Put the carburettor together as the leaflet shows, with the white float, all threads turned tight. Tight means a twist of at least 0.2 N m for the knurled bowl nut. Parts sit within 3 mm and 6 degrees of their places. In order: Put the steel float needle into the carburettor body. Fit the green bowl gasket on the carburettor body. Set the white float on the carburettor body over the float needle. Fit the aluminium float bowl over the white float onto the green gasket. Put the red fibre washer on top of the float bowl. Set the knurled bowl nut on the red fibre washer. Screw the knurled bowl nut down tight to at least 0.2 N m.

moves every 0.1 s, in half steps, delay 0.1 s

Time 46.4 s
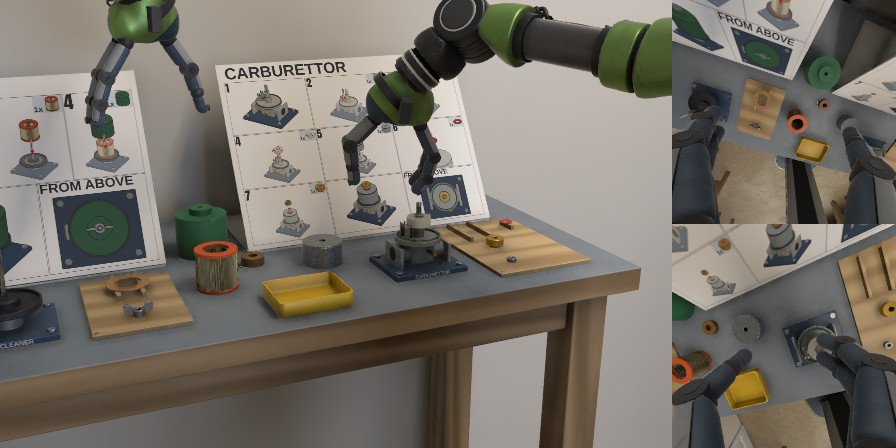C518 R516577534483596523598513517071t500456646i512544647m488543647e608525466 L439549524498600503583500556126t500575645i512426647m488426647e483494446

R443524508538418516500
R443530508539418515500
R443534508539418515500
R445542507538418516500
R448548507535422516500
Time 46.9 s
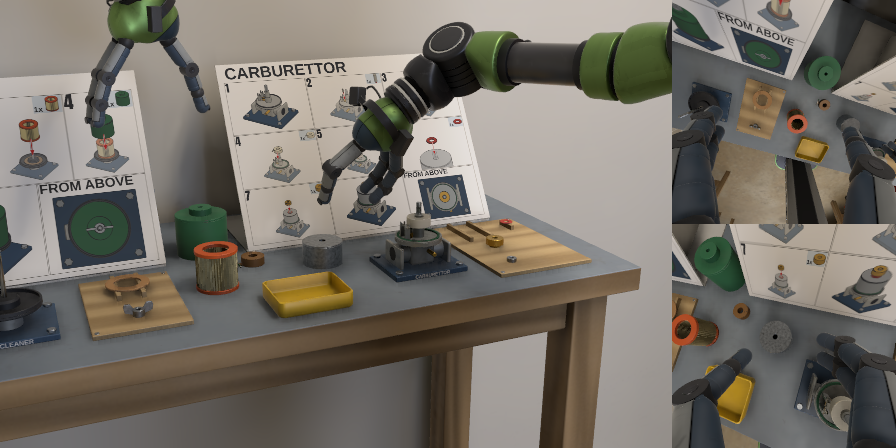C518 R504583536457585531570510571071t500455646i512544647m488544647e603523471 L439549524498600503583500556126t500575645i512426647m488426647e483494446

R459550507530438513500
R472548505520458509500
R486532500
R496516499
hold
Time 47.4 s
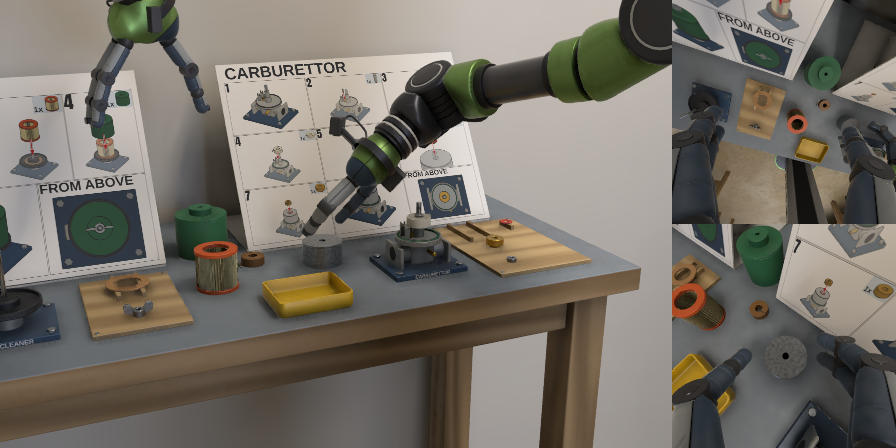C518 R496592537441577525540501592071t500455646i512544647m488544647e594518481 L439549524498600503583500556126t500575645i512426647m488426647e483494446

hold
hold
hold
R501516499
R503532500503500500500
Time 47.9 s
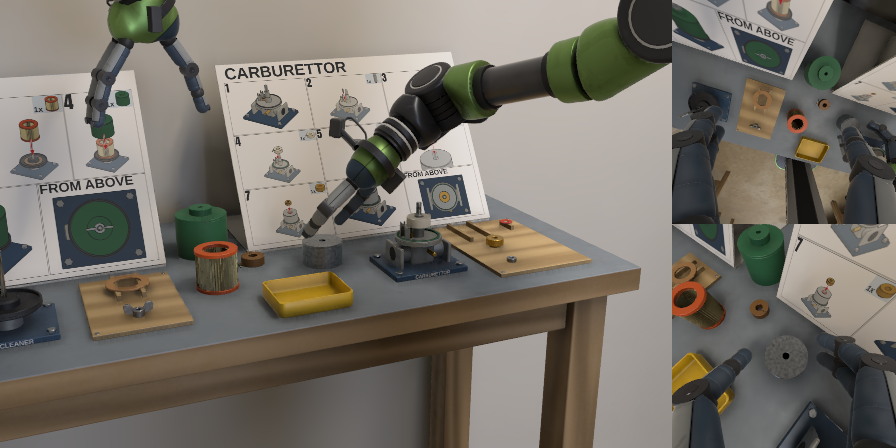C518 R496592537441577525540500592071t500455646i512544647m488544647e593518482 L439549524498600503583500556126t500575645i512426647m488426647e483494446

R503546500
R501546499
R501536499
R503526497
hold
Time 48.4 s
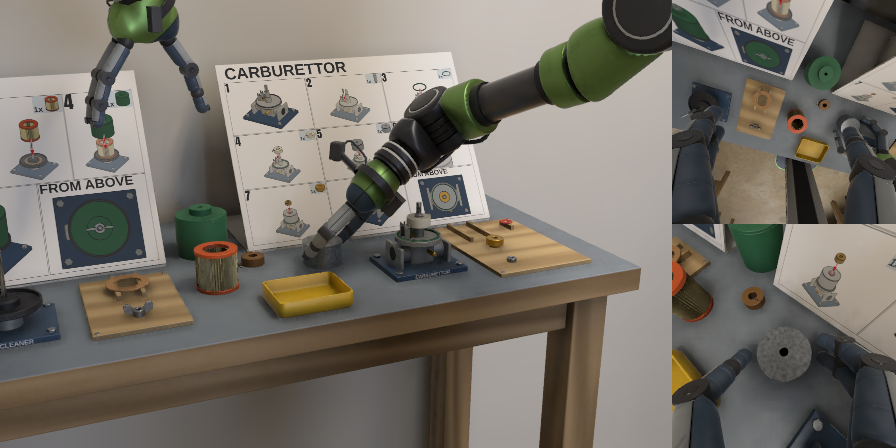C518 R496601537441576526540499592071t500455646i512544647m488544647e590516485 L439549524498600503583500556126t500575645i512426647m488426647e483494446

R504506499
hold
Rt500504500i500496500m500496500
Rt500512500i500488500m500488500
hold
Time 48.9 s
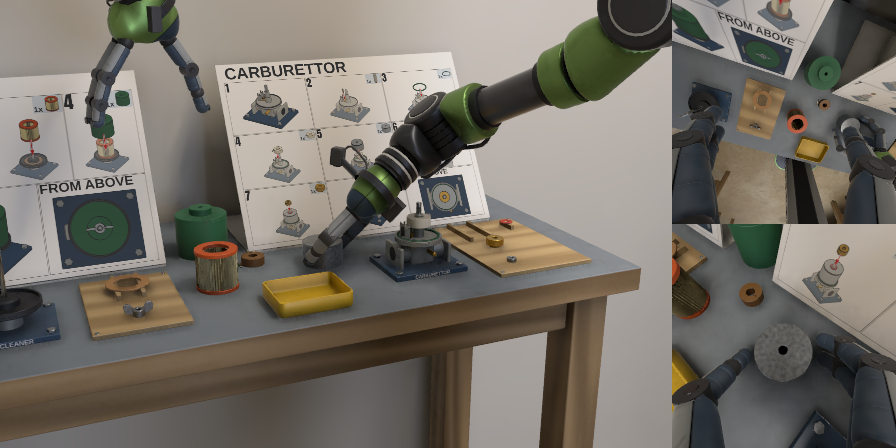C518 R496603537441576526540499592063t500460646i512540647m488540647e589515486 L439549524498600503583500556126t500575645i512426647m488426647e483494446

Rt500502500i500498500m500498500
Rt500505499i500497499m500497499
Rt500510498i500494499m500494499
Rt500511498i500492499m500492499
Rt500511498i500490499m500490499
